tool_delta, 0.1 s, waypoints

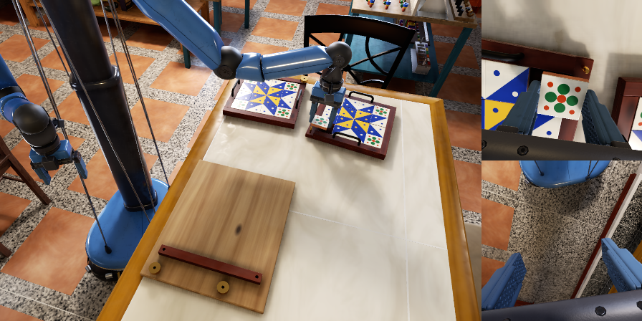R -514 771 630, 0 100 0, 98 0 21, 94. L 268 724 831, -4 99 -9, -91 0 42, 51. Base. Camera 1793, 0 74 67, 100 -1 0

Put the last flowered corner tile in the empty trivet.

R500500500 L500501503500501499494 B500500500
